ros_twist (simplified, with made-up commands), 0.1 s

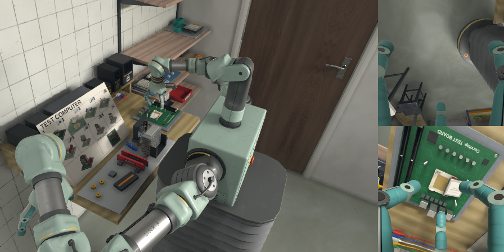R 503 -486 92, -1 -9 -100, 14 99 -9, 64, tips 0 -43 147, 34 19 147, -33 19 147. L 329 427 307, -1 0 -100, 30 -95 0, 142, tips 0 82 147, 71 -41 147, -71 -41 147. Base. Camera -89 765 1011, 24 -76 -60, -92 -38 12

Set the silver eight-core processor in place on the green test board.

right_twist: {linear: {x: -0.002, y: -0.005, z: -0.023}, angular: {x: -0.13, y: 0.09, z: 0.19}}
right_gripper: {position: 0.057}
right_thumb: {thumb_x: 0.000, thumb_y: 0.028, thumb_z: 0.010}
right_index: {index_x: 0.067, index_y: 0.044, index_z: 0.018}
right_middle: {middle_x: -0.072, middle_y: 0.045, middle_z: 0.018}
left_twist: {linear: {x: 0.000, y: 0.000, z: 0.000}, angular: {x: 0.00, y: 0.00, z: 0.00}}
left_gripper: {position: 0.142}
left_thumb: {thumb_x: 0.000, thumb_y: 0.000, thumb_z: 0.000}
left_index: {index_x: 0.000, index_y: 0.000, index_z: 0.000}
left_middle: {middle_x: 0.000, middle_y: 0.000, middle_z: 0.000}
cmd_vel: {linear: {x: 0.000, y: 0.000}, angular: {z: 0.00}}
